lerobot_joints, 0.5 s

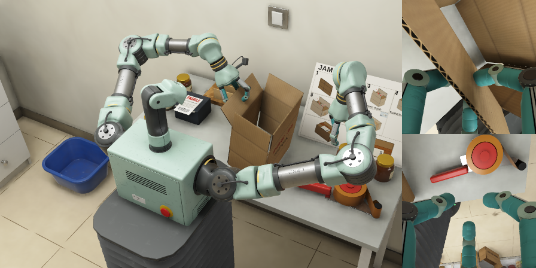R joints 138 66 -112 98 -124 142 -74, 402 -430 281, 0 0 -100, -64 -77 0, 40, tips 0 -28 146, 25 14 147, -24 14 147. L joints 111 26 -90 101 -82 74 -36, 458 -44 252, 1 -54 -84, 0 -84 54, 0, tips 0 14 132, 5 -2 131, -5 -2 131. Torso joints 269. Base. Camera -830 -751 1380, 62 43 -65, 52 -85 -7
{"right_j1.pos": 138.3, "right_j2.pos": 66.5, "right_j3.pos": -111.9, "right_j4.pos": 98.1, "right_j5.pos": -123.6, "right_j6.pos": 141.6, "right_j7.pos": -73.9, "right_grip.pos": 28, "right_thumb_x.pos": 0.0, "right_thumb_y.pos": -28.2, "right_thumb_z.pos": 146.5, "right_index_x.pos": 24.6, "right_index_y.pos": 13.8, "right_index_z.pos": 146.7, "right_middle_x.pos": -24.4, "right_middle_y.pos": 14.1, "right_middle_z.pos": 147.0, "left_j1.pos": 111.4, "left_j2.pos": 25.5, "left_j3.pos": -90.2, "left_j4.pos": 101.1, "left_j5.pos": -82.4, "left_j6.pos": 74.3, "left_j7.pos": -36.1, "left_grip.pos": 0, "left_thumb_x.pos": 0.0, "left_thumb_y.pos": 13.6, "left_thumb_z.pos": 132.4, "left_index_x.pos": 5.3, "left_index_y.pos": -1.6, "left_index_z.pos": 130.7, "left_middle_x.pos": -5.1, "left_middle_y.pos": -1.6, "left_middle_z.pos": 130.9, "t1.pos": 269.0, "forward.pos": 0.0, "left.pos": 0.0, "turn_left.pos": 0.0}

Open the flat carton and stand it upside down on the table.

{"right_j1.pos": 138.3, "right_j2.pos": 66.5, "right_j3.pos": -111.9, "right_j4.pos": 98.1, "right_j5.pos": -123.7, "right_j6.pos": 141.6, "right_j7.pos": -74.0, "right_grip.pos": 29, "right_thumb_x.pos": 0.0, "right_thumb_y.pos": -29.0, "right_thumb_z.pos": 146.5, "right_index_x.pos": 24.4, "right_index_y.pos": 13.8, "right_index_z.pos": 146.8, "right_middle_x.pos": -24.9, "right_middle_y.pos": 14.5, "right_middle_z.pos": 147.0, "left_j1.pos": 102.4, "left_j2.pos": 39.8, "left_j3.pos": -87.6, "left_j4.pos": 109.5, "left_j5.pos": -81.0, "left_j6.pos": 67.1, "left_j7.pos": -41.4, "left_grip.pos": 9, "left_thumb_x.pos": 0.0, "left_thumb_y.pos": -4.7, "left_thumb_z.pos": 116.2, "left_index_x.pos": -16.8, "left_index_y.pos": 10.2, "left_index_z.pos": 106.7, "left_middle_x.pos": 17.7, "left_middle_y.pos": 10.5, "left_middle_z.pos": 106.5, "t1.pos": 269.0, "forward.pos": 0.0, "left.pos": 0.2, "turn_left.pos": 0.0}
